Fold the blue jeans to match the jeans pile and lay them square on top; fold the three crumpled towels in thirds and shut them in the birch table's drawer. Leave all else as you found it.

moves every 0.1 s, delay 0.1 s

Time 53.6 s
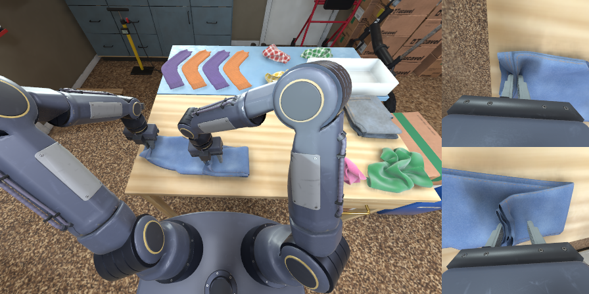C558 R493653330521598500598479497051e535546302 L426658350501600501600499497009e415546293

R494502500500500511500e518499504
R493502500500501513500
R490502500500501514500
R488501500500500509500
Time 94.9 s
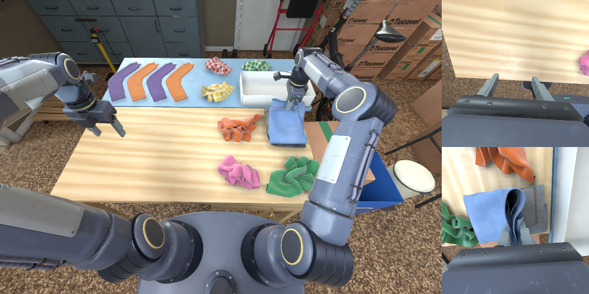C558 R577646396500600500509500600018e580571319 L409617336501600500600499496072e419534262

R500507506
R499510507500498500500
R499511507501498500500
R499512507501498500500
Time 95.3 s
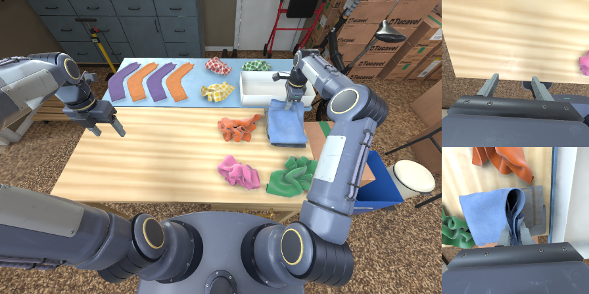C558 R576649399500600499507501600018e579575322 L409617336501600500600499496072e419534262

R500512507501498500500
R499513507
R499513506501498500500
R499514505
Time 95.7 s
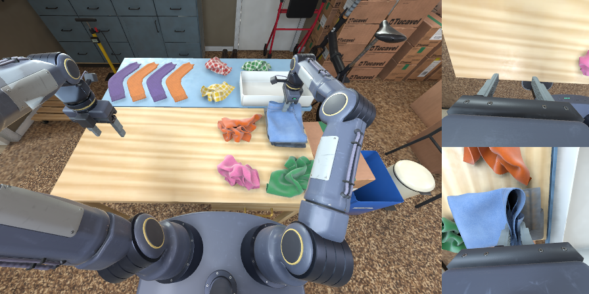C558 R576655402500600500505500600018e577581325 L409617336501600500600499496072e419534262

R499513505501499499500
R499512504501499499500
R499511502501499500500
R500506501
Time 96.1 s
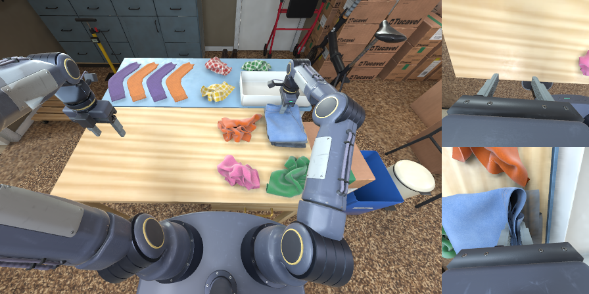C558 R575662405500600501503499600018e576585327 L409617336501600500600499496072e419534262

hold
R500500499
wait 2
R500499500501500500500
R500498501502500500510
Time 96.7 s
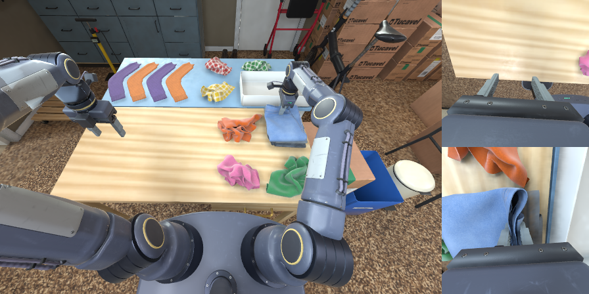C558 R575663405500600502503498600018e576587328 L409617336501600500600499496072e419534262

R501498502502500500503
R501498503503500500516
R500498503503500500500
R500497502503500500517
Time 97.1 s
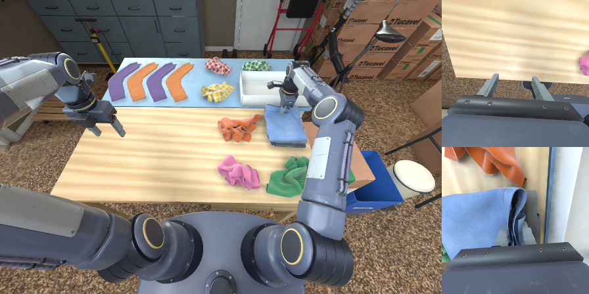C558 R575663406500600504503496600026e576586327 L409617336501600500600499496072e419534262

R500497503503500500500
R501497503503500500513
R500498502502500500500
R500498502502500500500
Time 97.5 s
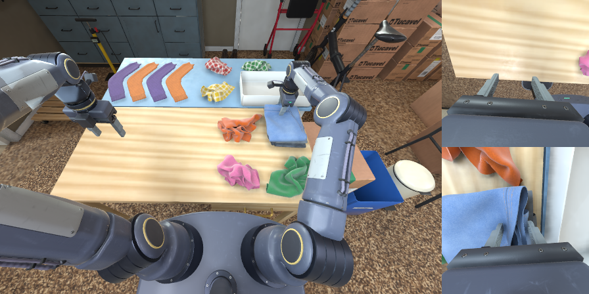C558 R575662408500600509503491600056e577585327 L409617336501600500600499496072e419534262

R500498501
hold
hold
hold
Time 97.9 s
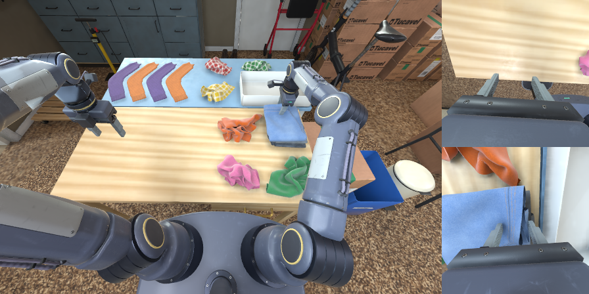C558 R575661409500599510503490599056e577584327 L409617336501600500600499496072e419534262

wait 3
R500484497
R500469496
R499461493500501500500
R499462488499502500500
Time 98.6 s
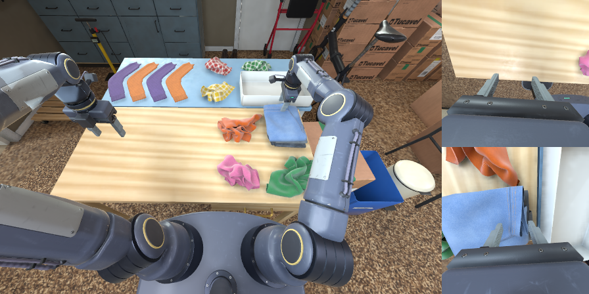C558 R575653408500599511503489599056e577581325 L409617336501600500600499496072e419534262

R499462482498503500500
R497464476498504501500
R497470472498505501500
R498475472498504500500
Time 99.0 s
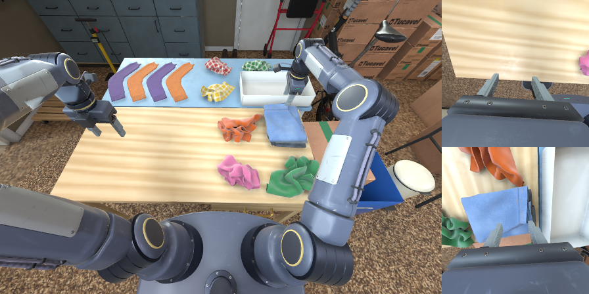C558 R574637400500600509509492599056e578569318 L409617336501600500600499496072e419534262

R498485482499502500500
hold
R500500499
hold
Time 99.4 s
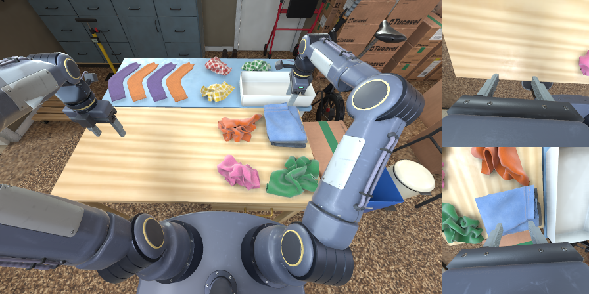C558 R574632394500600507511493599056e579561312 L409617337501600500600499496072e419534262

hold
hold
R499499492500506500500
R497499484499511501500
R495499480499513501500
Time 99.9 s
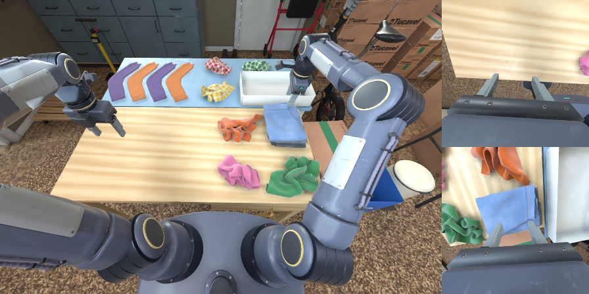C558 R574632393501600507515493599056e579560311 L409617336501600500600499496072e419534262

R495499480500514501500
R495499479500515501500
R495499478499516501500
R495499477499516501500
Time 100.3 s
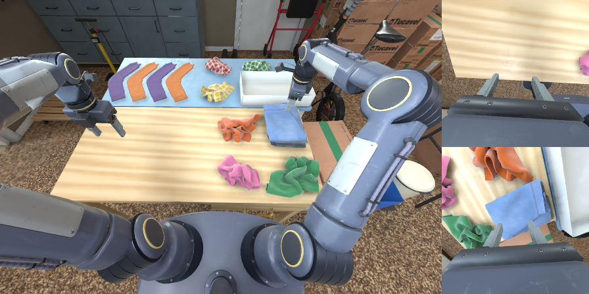C558 R572632385500600506533494594056e580554305 L409617336501600500600499496072e419534262

R494499476499517501500
R494499475499517501500
R494499475499517501500
R494499474499518501500
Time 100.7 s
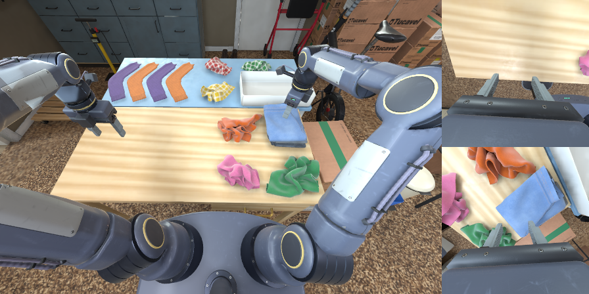C558 R569632374500600505558496581056e579548298 L409617337501600500600499496072e419534262

R494500474499518501500
R494500474499518501500
R494502473498518501500
R493503474499518500500
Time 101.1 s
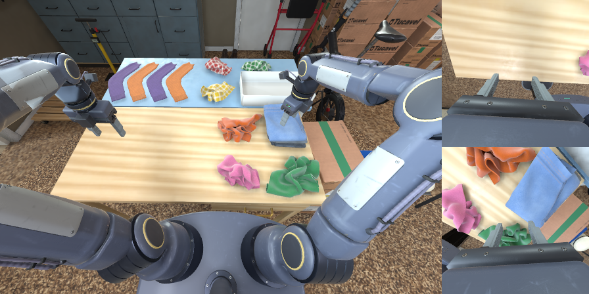C558 R566632363500600504579497562056e578542290 L409617337501600500600499496072e419534262

R494504474499518500500
R494504474499517501500
R494505475499516501500
R494506475499516500500
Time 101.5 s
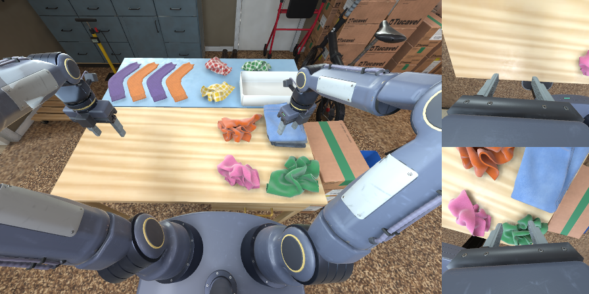C558 R563634352500600502593499538056e577538283 L409617337501600500600499496072e419534263

R494506477499516500500
R494506477499515501500
R495506478499514501500
R495506479499514500500
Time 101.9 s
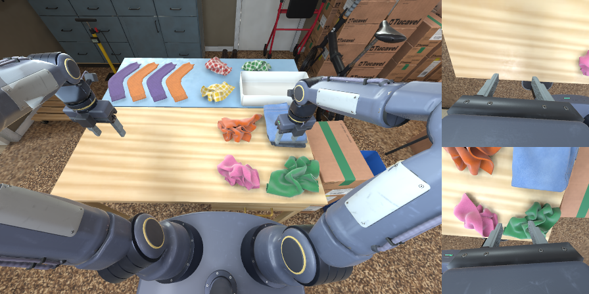C558 R560637342500600501599500514056e577536277 L409617337501600500600499496072e419534263

R496505481500512500500
R498503488500507500500
hold
hold
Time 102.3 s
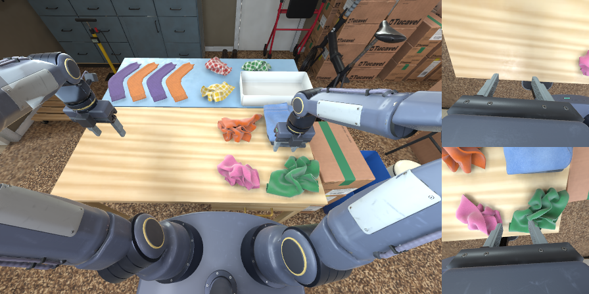C558 R559639335500600500600500497056e577535273 L409617337501600500600499496072e419534263

hold
hold
B500502500
B500510500
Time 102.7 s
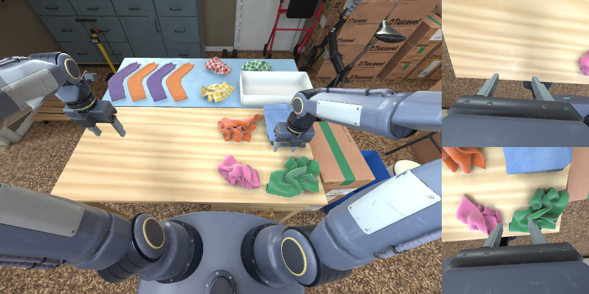C558 R559639335500600500600500497056e576535273 L409617337501600500600499496072e419534263

B500520500
B499531500
B499540501
B499549501
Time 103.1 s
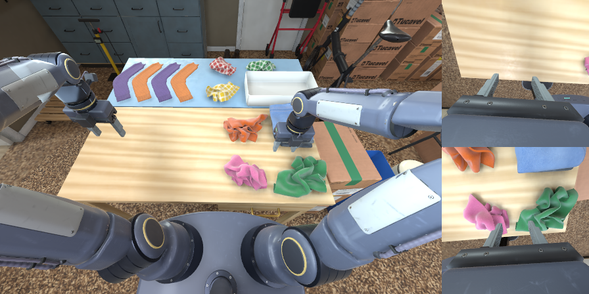C558 R558639335500600500600500497056e578535273 L409617337500600500600500496072e420534263

B499554501
B499559501
B499564501
B499566500
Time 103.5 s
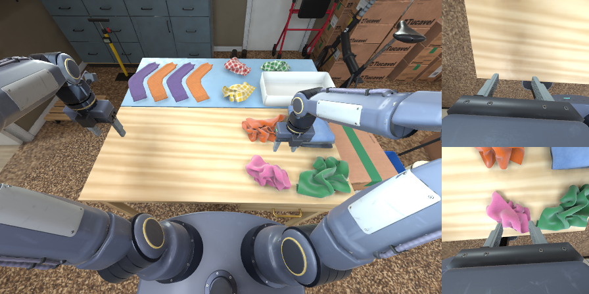C558 R558639335500600500600500497056e580535273 L409617337500600500600500496072e422534263

B499566500
B499564501
B499560501
B499554501
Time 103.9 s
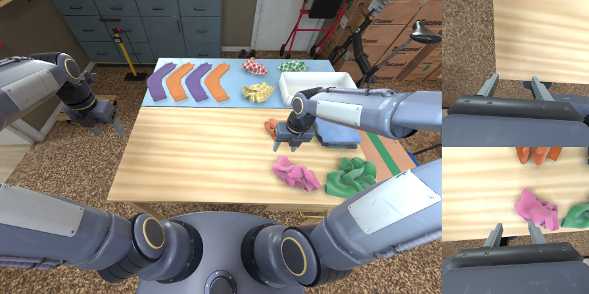C558 R559639335500600500600500497056e580535273 L409618337501600500600499496072e423534263

B499549501
B500540500
B500532500
B500521501
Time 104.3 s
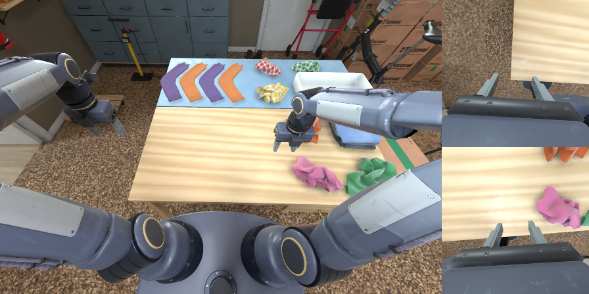C558 R559639335500600500600500497056e579535274 L410618337501600500600499496072e421534263

B500510500
hold
hold
hold
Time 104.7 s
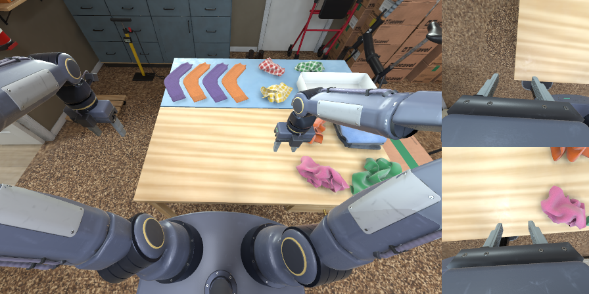C558 R559639335500600500600500497056e577535273 L410617337501600500600499496072e419534263

hold
hold
hold
R502500498500501500497
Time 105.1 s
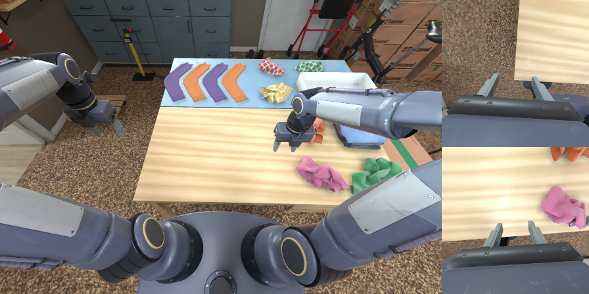C558 R559639335500600500600500497056e577535274 L409617337501600500600499496072e419534263

R509500491502505501497
R516501483504509501500
R520502479505512501500
R522503478506513502500
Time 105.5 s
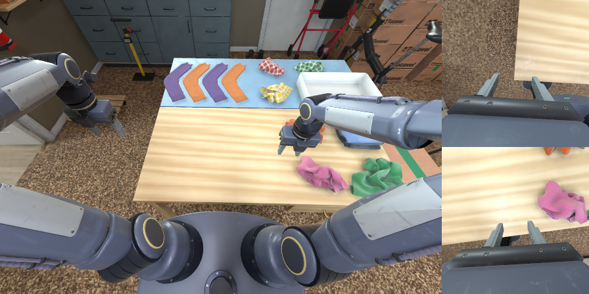C558 R563640330499600504599501488053e578534269 L409617337501600500600499496072e419534263

R523504478506513502500
R522505478505513501495
R522506477505514501500
R523506477506514502500
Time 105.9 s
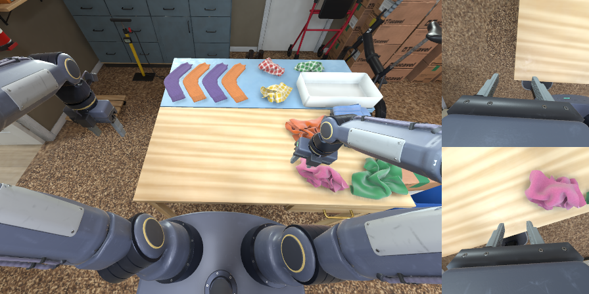C558 R573642321498599513595506468048e580533255 L409617337501600500600499496072e419535263

R524507476506515502500
R524508475506516502496
R524508475507516502500
R523509475507515503500
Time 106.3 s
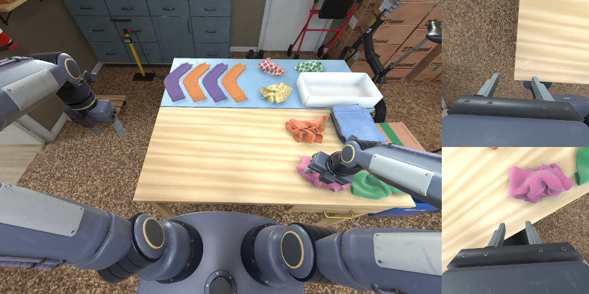C558 R583646310499597523584513448044e579533243 L409617337501600500600499496072e419535263

R523510474508514504500
R522511473509513506500
R521511472509513507500
R520512473509512506496e505506483
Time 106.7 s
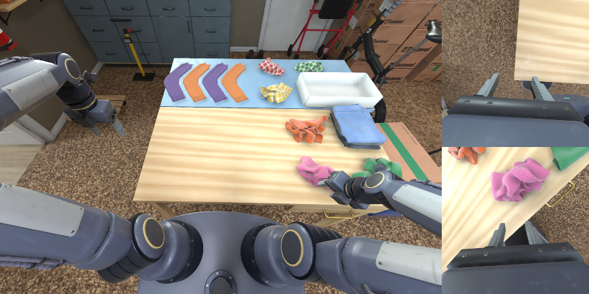C558 R593650299497593536570527434044e577534234 L409617337501600500600499496072e419535263

R520513474509511506500e509508483
R519513475508511506500e513513476
R519514475507511505500e516520466
R520517474508512506500e516527459
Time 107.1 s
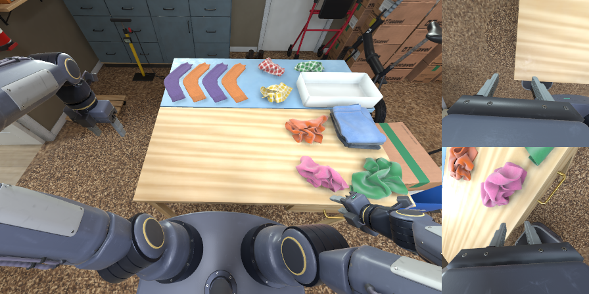C558 R601656288496587549554543428040e581539223 L409617337501600500600499496072e419535263

R521519474509513507500e514533456
R520521476509513507500e512536457
R519521480508513507497e510536463
R519522484508513507500e509539466
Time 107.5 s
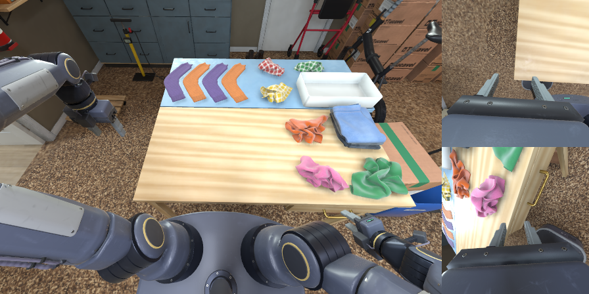C558 R609663279498580560537556426040e587553204 L409617337501600500600499496072e419535263

R518522489508512507500
R517523493508510507500
R517525497509509506500
R515527500510507505500
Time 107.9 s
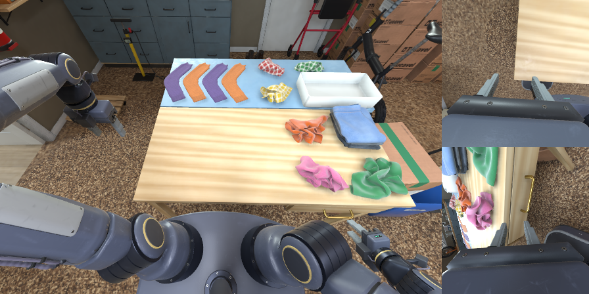C558 R617674274501571570517569430037e591572190 L409617337501600500600499496072e419535263

R514530502510505505497
R513533504510504505500
R512534505510504505500
R512533506509504505500
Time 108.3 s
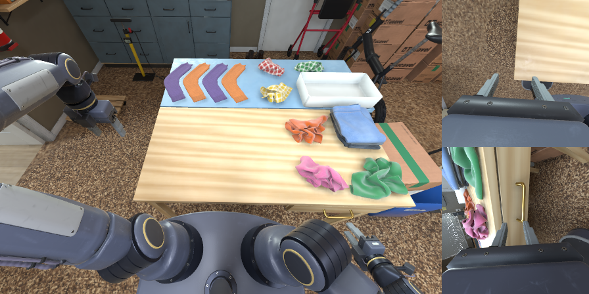C558 R624689275502557582504582443033e595596182 L409617337501600500600499496072e419535263

R509528506507504504500
R504515503504502502500
R501503501
hold
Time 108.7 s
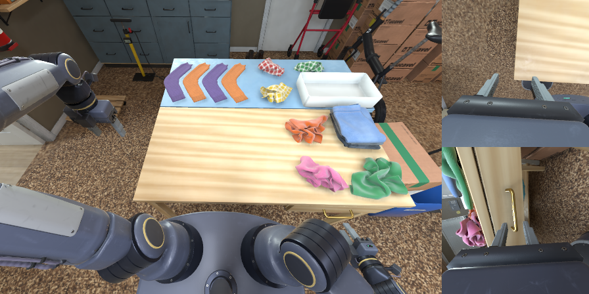C558 R627699277503550587498587450034e595614180 L409617337500600500600500496072e418535263

hold
hold
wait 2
R500499501
hold
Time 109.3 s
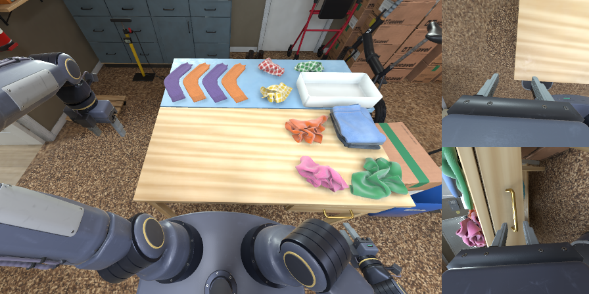C558 R628699277503550587498587450034e596613181 L409617337500600500600500496072e419535263

hold
R499500500
hold
R500501501
R500502504
R500502505
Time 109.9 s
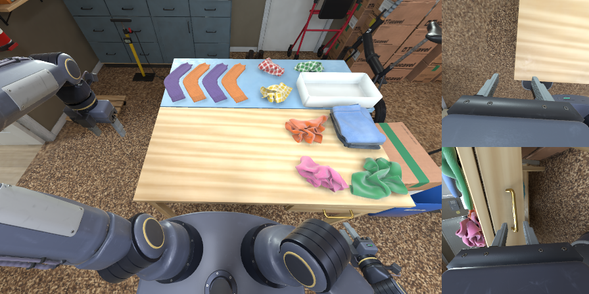C558 R628699278503550587498587450034e596614181 L409617337500600500600500496072e419535263

R500502505
R500502504500500500497
R500503505
R500503505
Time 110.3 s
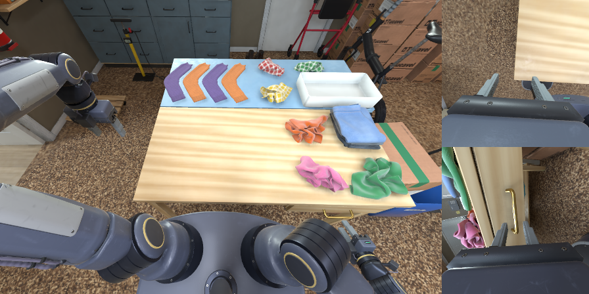C558 R628700280503550587498587450034e597615181 L409617337500600500600500496072e419535263

R500502505
R500502504
R500503505
R500503505
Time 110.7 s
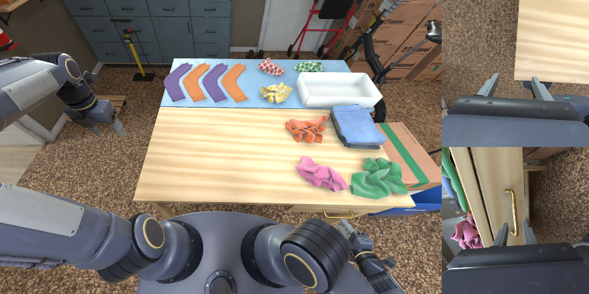C558 R628701282503550587498587450031e598617182 L409617337500600500600500496072e419535263

R500502505
R500502504
R500502504
R500503505
